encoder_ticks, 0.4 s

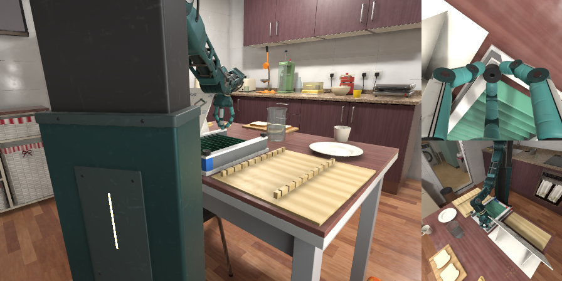R joints 7 50 49 39 -81 110, 672 3 90, 6 3 -100, -46 -89 -5, 25, tips 0 -20 153, 18 11 153, -18 10 154. Torso joints 648. Base. Camera -450 -238 322, 93 25 -26, 26 -97 -2
2127,2618,2604,2497,1126,3297,25,0,-20,153,18,11,153,-18,10,154,648,0,0,2048

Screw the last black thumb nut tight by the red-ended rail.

2097,2534,2773,2321,1255,3701,8,0,-12,150,9,6,148,-7,4,149,648,0,0,2048
